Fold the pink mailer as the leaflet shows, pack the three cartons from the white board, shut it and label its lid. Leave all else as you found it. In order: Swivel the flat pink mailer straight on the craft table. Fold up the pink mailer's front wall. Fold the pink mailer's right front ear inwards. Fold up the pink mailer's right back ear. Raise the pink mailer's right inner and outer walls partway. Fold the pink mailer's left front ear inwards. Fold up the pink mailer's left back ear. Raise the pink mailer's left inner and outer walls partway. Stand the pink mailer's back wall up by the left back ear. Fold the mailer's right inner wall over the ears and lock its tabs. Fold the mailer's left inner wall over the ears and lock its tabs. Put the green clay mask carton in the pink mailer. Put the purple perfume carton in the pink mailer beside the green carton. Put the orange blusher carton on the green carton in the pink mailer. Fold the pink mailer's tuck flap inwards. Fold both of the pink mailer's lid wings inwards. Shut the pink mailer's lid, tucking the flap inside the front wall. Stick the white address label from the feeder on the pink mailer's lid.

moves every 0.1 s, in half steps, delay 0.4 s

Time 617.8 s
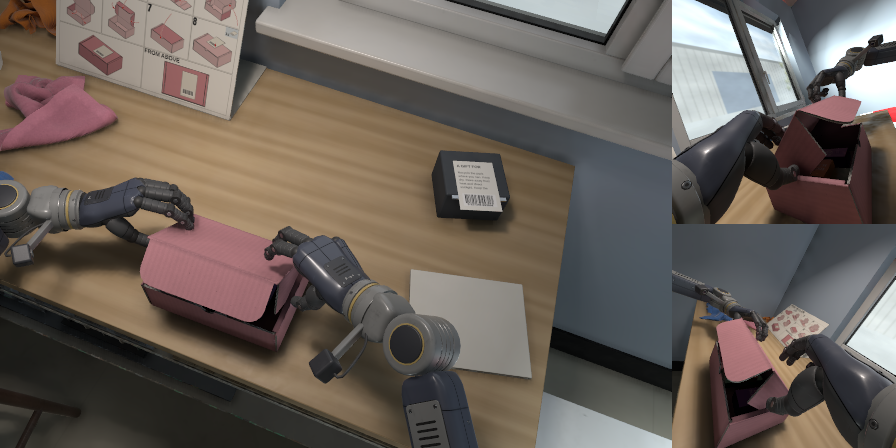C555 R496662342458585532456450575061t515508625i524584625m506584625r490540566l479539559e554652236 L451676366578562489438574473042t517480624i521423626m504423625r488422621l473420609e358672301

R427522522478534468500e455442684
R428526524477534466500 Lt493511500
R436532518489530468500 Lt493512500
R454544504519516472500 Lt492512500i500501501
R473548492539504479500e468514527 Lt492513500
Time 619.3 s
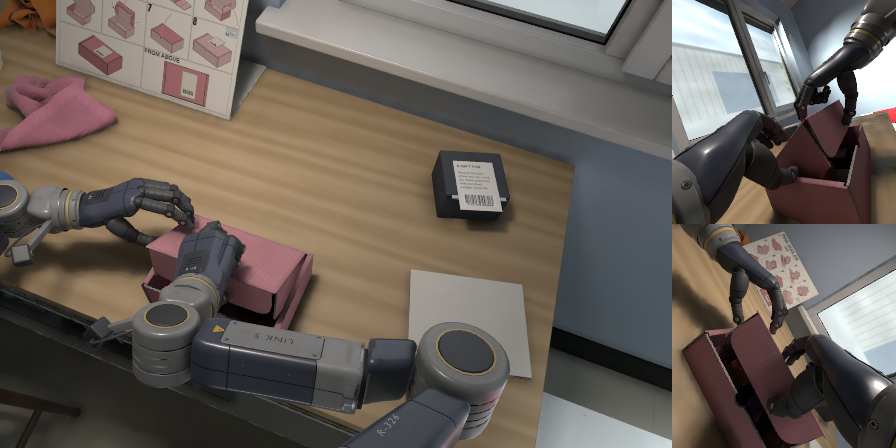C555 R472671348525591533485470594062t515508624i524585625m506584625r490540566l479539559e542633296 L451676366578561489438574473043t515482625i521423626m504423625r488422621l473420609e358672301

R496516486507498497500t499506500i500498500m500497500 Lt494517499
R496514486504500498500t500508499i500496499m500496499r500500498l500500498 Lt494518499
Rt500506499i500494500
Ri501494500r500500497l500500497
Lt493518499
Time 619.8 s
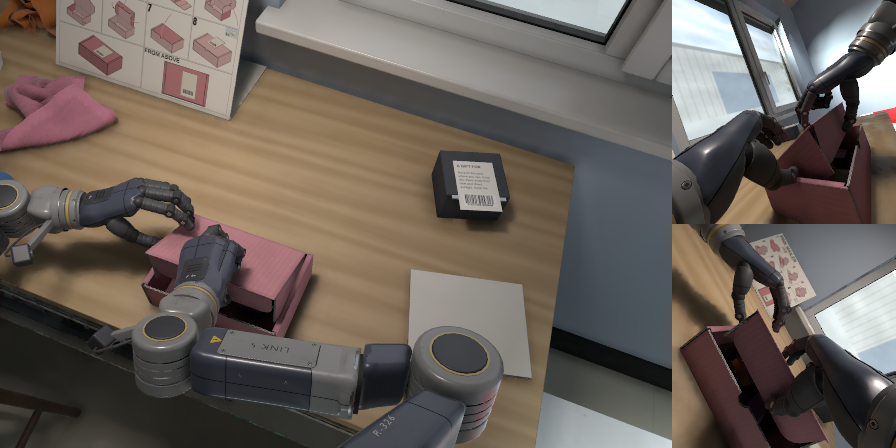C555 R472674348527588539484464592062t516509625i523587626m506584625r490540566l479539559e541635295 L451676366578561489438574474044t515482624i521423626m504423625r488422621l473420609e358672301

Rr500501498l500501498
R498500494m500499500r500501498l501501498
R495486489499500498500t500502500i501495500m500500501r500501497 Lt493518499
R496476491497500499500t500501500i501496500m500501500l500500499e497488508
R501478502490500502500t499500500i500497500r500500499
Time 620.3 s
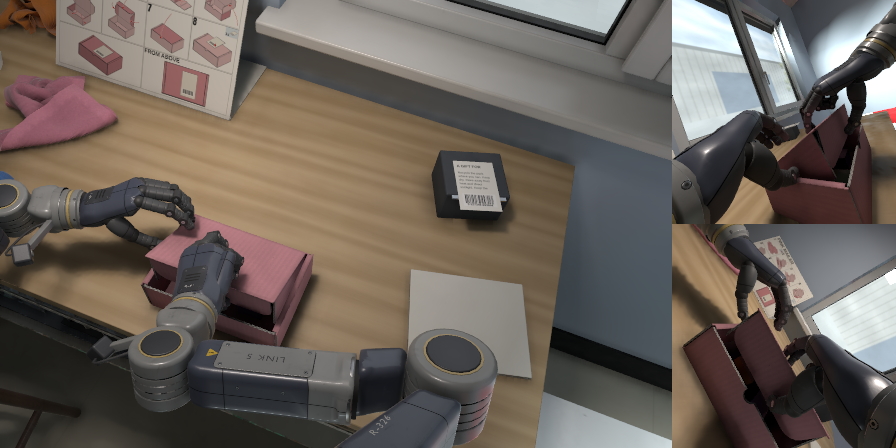C555 R472675347528587541484462591059t516511624i523589625m506582625r490540563l478539556e540636295 L451676366578561489438574473045t515483624i521423626m504423625r488422621l473420609e358672301

R504486509486500504500t499499500i500498500r500500501l500500501
R505498511489500505500m500501500r500500502 Lt494517499
R505506513493500503500i500499500l501499502
R506510515493500503500t499501500r500500502
R505512513l500499502 Lt494516499
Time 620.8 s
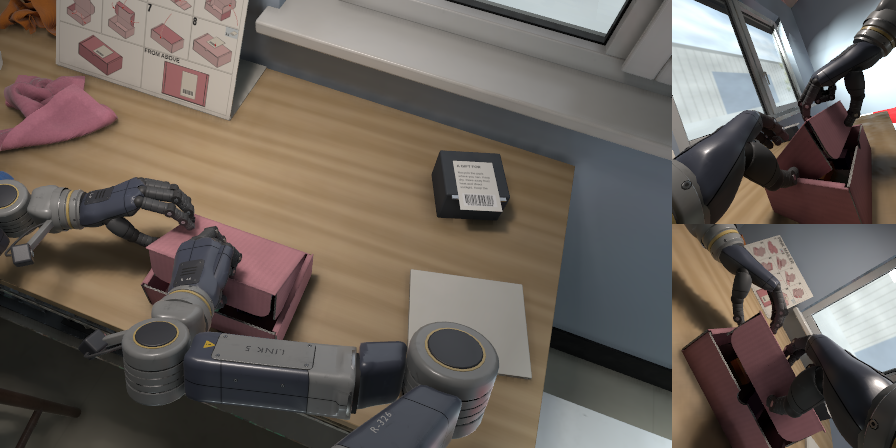C555 R471671346528589537485466593060t516510624i524588625m506582625r490541560l478540554e540634296 L451676366578561489438574474045t515483624i521423626m504423625r488422621l473420609e358672301

R505514507502500499500t499501500r500500502
R502514499507498497500 Lt495515499
R498514494511498495500t499503500
R495514489511500495500m500499500r499500499 Lt495514499
R494514485509500496500l500500499e493504505 Lt495513500
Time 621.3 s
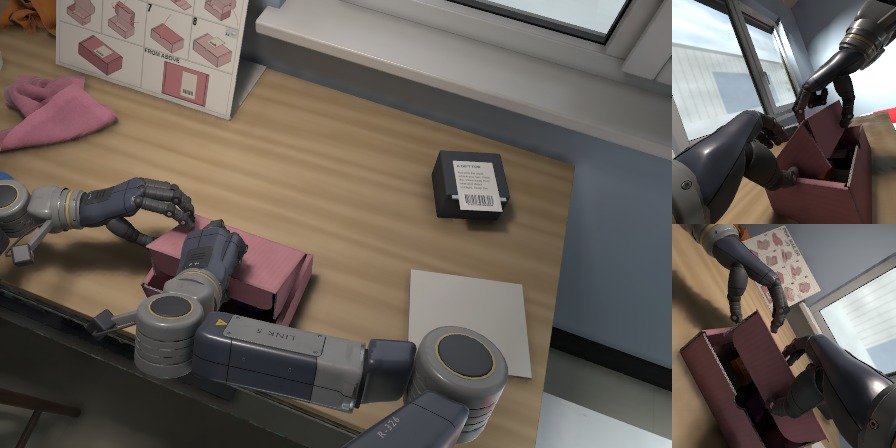C555 R473673349525591532486471595062t516508624i524587625m506583625r491541563l479539557e541634295 L451676366578561489438574474045t515483623i521423626m504423625r488422621l473420609e358672301

R495512487i500497500 Lt495512500
R494506492502498499500t499504500i501495501r500500499 Lt495511500
Rt499505500i501493501m500499500r500501498l501501498 Lt495512499
Rt499506500i501492501m500498500 Lt495512499
Ri501491500m500497500r500501497l501501498 Lt495511500
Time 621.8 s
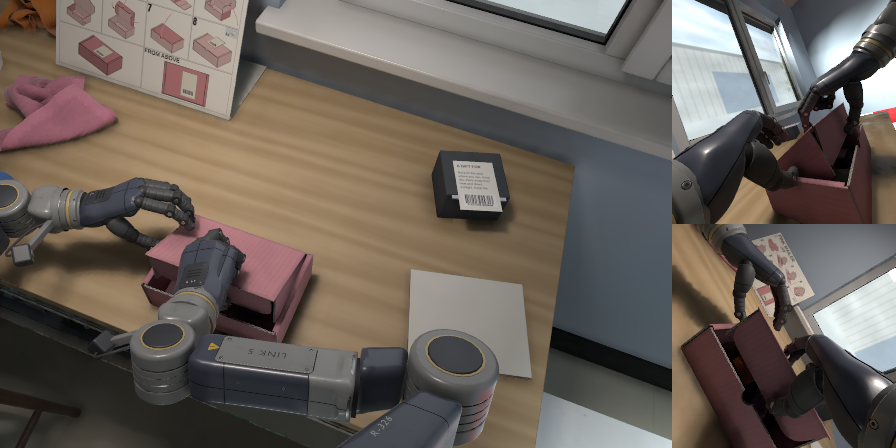C555 R472675348528587540485463592063t516509624i523590625m506582625r490541563l478539557e540636295 L451676366578561489438574474044t515482623i521423626m504423625r488422621l473420609e358672301

R498504494t499506500l500501498 Lt496509500
R496508491501498497500i501492500 Lt496508500
R495510489499498498500i501494501
R495512487496498502500r500500499
R495510487494498502500t499503500m500498500 Lt495508500
Ri501494500 Lt496507501
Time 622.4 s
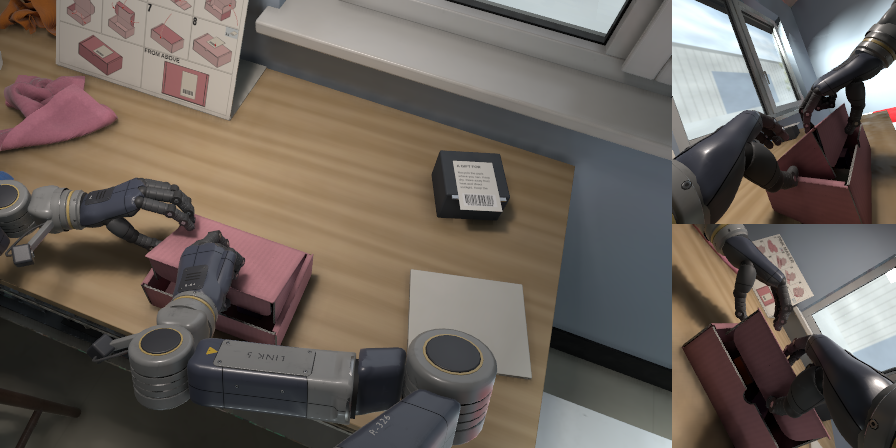C555 R472676347528587541485462591061t516510624i523590625m506582625r490542560l479541554e540636295 L451676366578561489438574474044t516482622i521423626m504423625r488422621l473420609e358672301

Rt499504500i500491500m500497499 Lt496506501
R496502495
hold
R507500491488498503500i501494500l500500499
R527492482462500512500t498504500r500501499 Lt496507501
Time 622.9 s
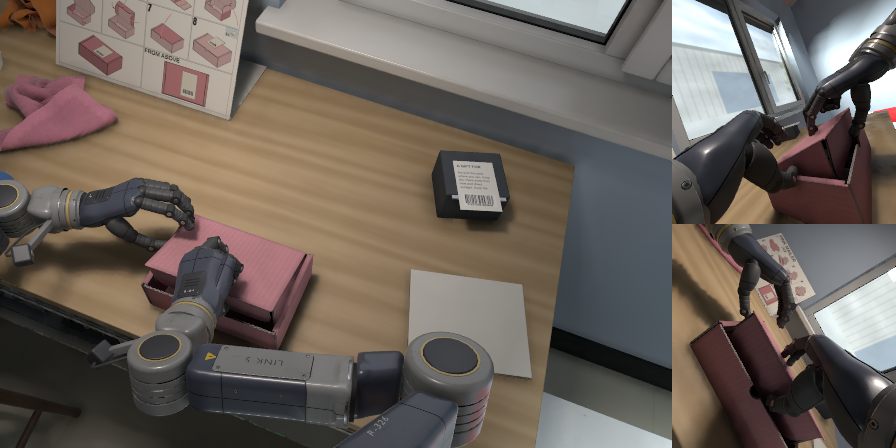C555 R471677346528587540485463592061t516511625i523591626m506583626r490542559l478541553e540638295 L451676366578562489438574474044t515482621i521423626m504423625r488422621l473420609e358672301

R536488476449500517500t498502499m501499500e548476464
R520498476459498515500t499503499l501500500e531482476
R504510479472498510500t499501499r500499501l501499501 Lt497508502
R495516483481498506500t500495500i500494500m500504500r500498508l501498507
R496518484486500504500i500493500
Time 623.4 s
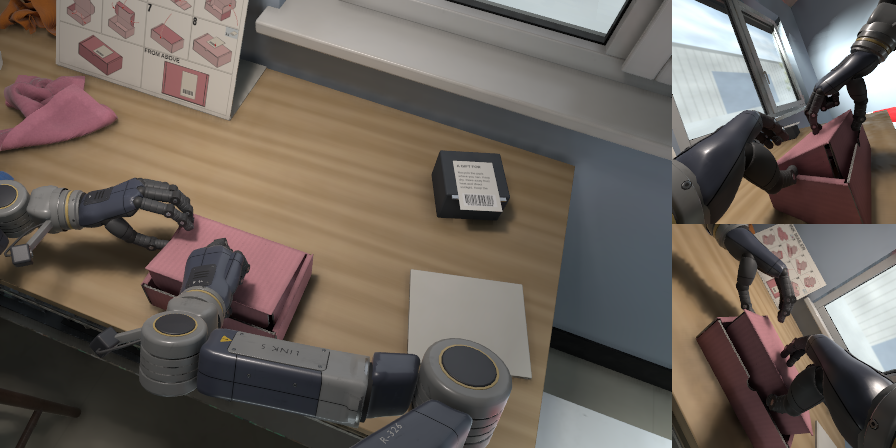C555 R474676343522595524487479597058t516512625i524590625m506581625r490542558l478541553e543636292 L451676366578562489438574474043t515481622i521423626m504423625r488422621l473420609e358672301

R496520484489500505500i500493500 Lt497508501
R497520488i500493500 Lt497509501
R499518492496498500500i500494500
R499514494i500495500 Lt497510501
hold
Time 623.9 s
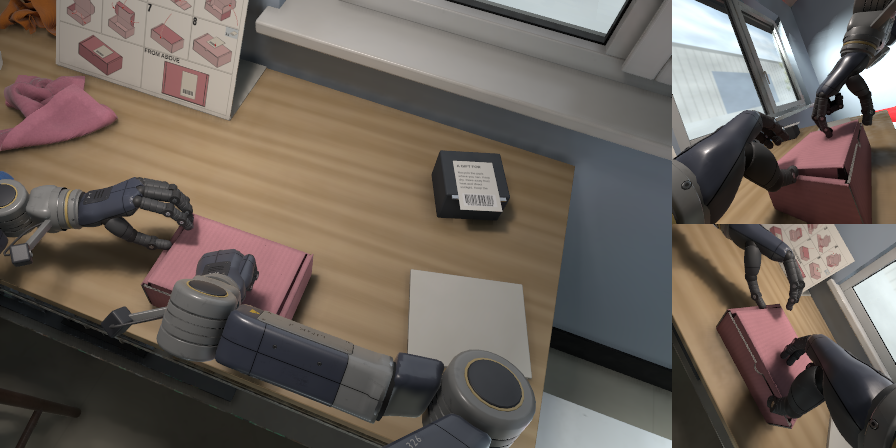C555 R475679339515599504487498599061t515510624i523588625m507584625r490540565l479539559e547635289 L451676366578562489438574474043t515481624i521423626m504423625r488422621l473420609e358672301

Rm500500501 Lt497511501
Ri501497501
Lt497512501
R503498497t500506500i501493500m500493500 Lt497513500
R511474500500500500500i501495500m500490500
R534454509507500501500i500495500m500495500 Lt497514500
R578460521519502503500t500504500i500496500m500495500e558480427 Lt497514500
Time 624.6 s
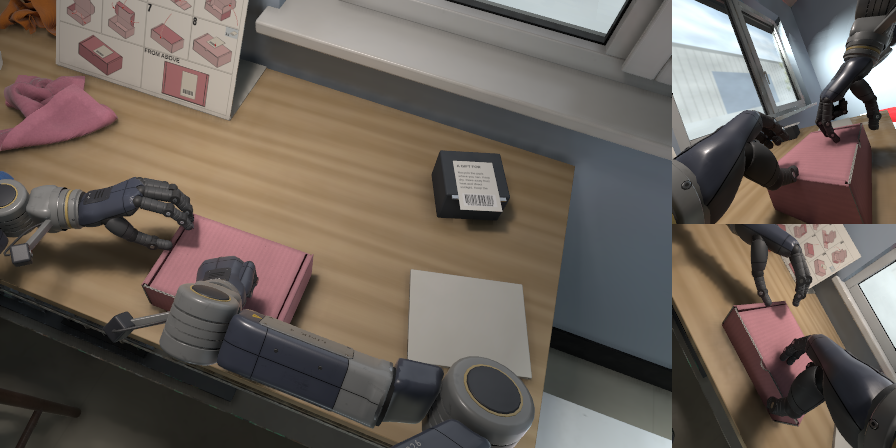C555 R475681338514599503487499599060t515509624i523584625m507585625r490540566l479539559e547637288 L451676366578562489438574474043t515481624i521423626m504423625r488422621l473420609e358672301

R614474532528502505500t500504500e573488380
R628480535531502506500e562496359 Lt497515500
R628480535531502506500i500498500e540502359
R625484534531504506500t500507499i499495499m500496498r500500499l500500499e523504371 Lt497515500
R621488535531504506500t500500501i500499500m500499500r500499500l500500501e508506392
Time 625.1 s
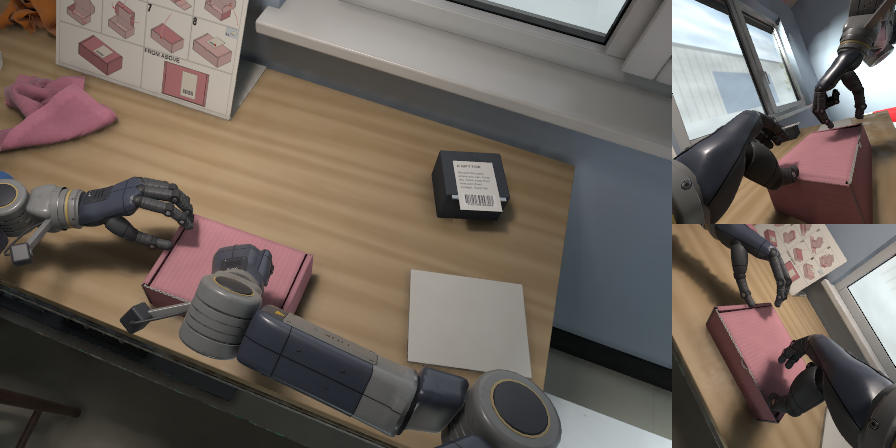C555 R483674340513599509488493599047t515515624i524577626m507577626r490540566l479539559e554634280 L451676366578561489438574474043t515481624i521423626m504423625r488422621l473420609e358672301

R617494535531502506500t500501500i500501500m500501500r500500501l500500501e500506413 Lt497516500
R614502534529502507500m500502501r500500501l500500501
R612508533528502505500 Lt497516499
R609510532528502505500
R607512533528502505500t500499500 Lt497517499
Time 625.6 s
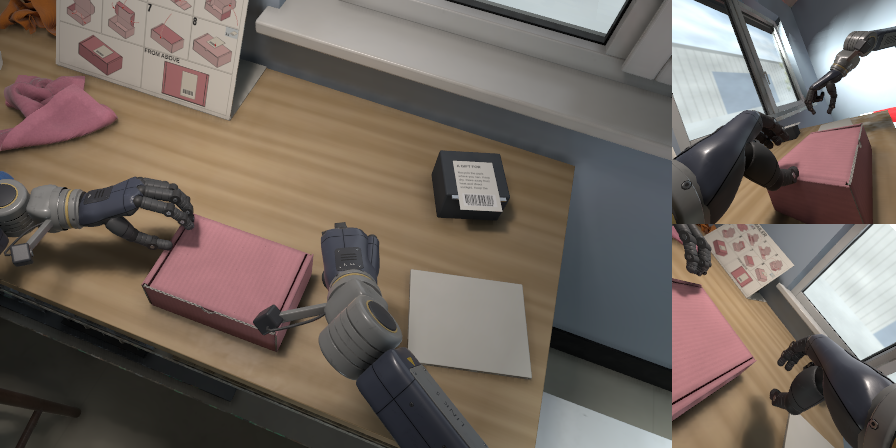C555 R518669351507593537491464593036t515521624i524572625m506572624r490540565l479539559e564633245 L451676366578562489438574474044t515482624i521423626m504423625r488422621l473420609e358672301

R607512533528502505500
R605512533528502505500 Lt498516500
R607512533528504505500 Lt498515500
R607514533528504505500 Lt498514500
R590512527524502505500
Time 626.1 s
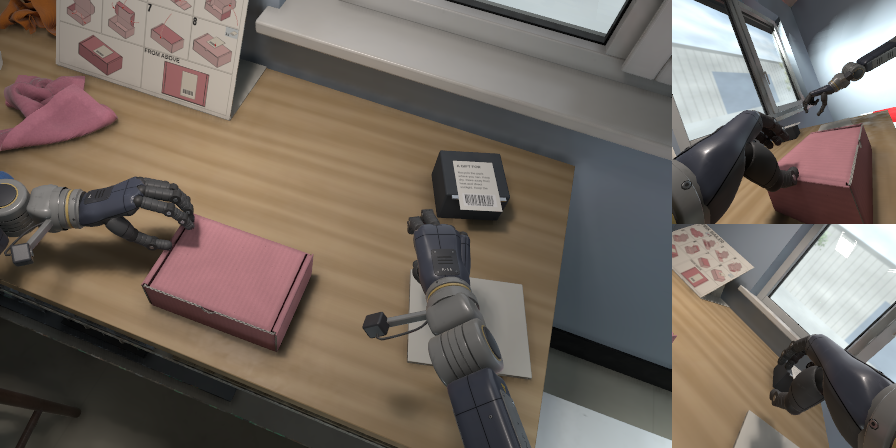C555 R549671361504580560496440580040t515520624i524574625m506574625r490540566l478539560e563634234 L451676366578562489438574474045t515483623i521423626m504423625r488422621l473420609e358672301

R547506513 Lt499513500
R512500502
R499496498502502499500 Lt498512500
hold
hold
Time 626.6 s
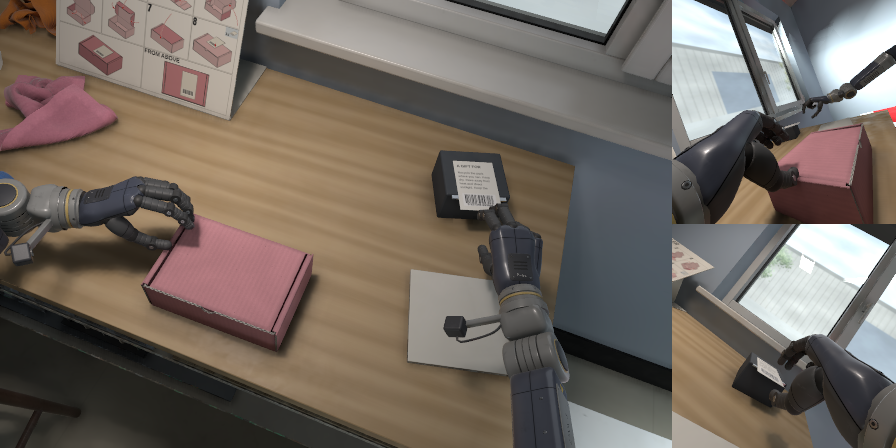C555 R578674371501563578501422563040t515519624i524574625m506574625r490540566l478539560e563637245 L451676366578562489438574474045t515483623i521423626m504423625r488422621l473420609e358672302

Lt499512501
Lt499511501
R497498499
R495496498
hold
hold
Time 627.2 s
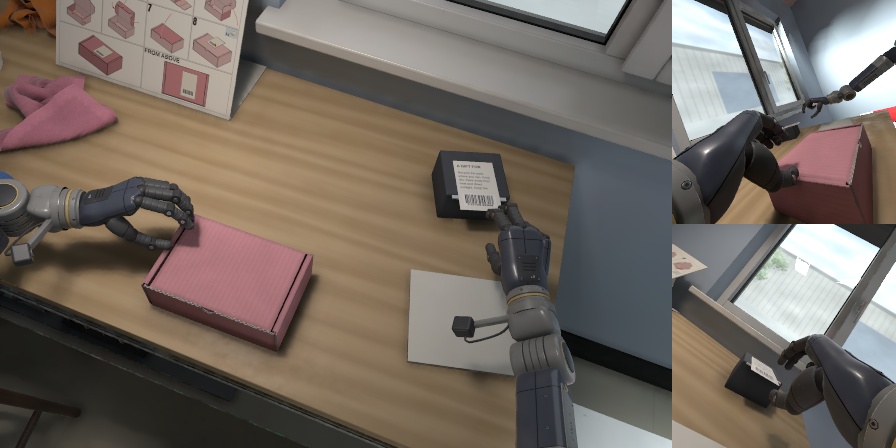C555 R580674371501562579501421561040t515519624i524574625m506574625r490540566l478539560e562638245 L451676366578562489438574474044t515482623i521423626m504423625r488422621l473420609e358672301

R503520532508500499500t500501500i500499500m500498500
R503540564515502500500t500505500i500495500m500495500
R501540574515502500500m500495500
R501526565513500499500i500495500m500495500 Lt499512501
R500514552513500499500t500503500i500495500m500495500
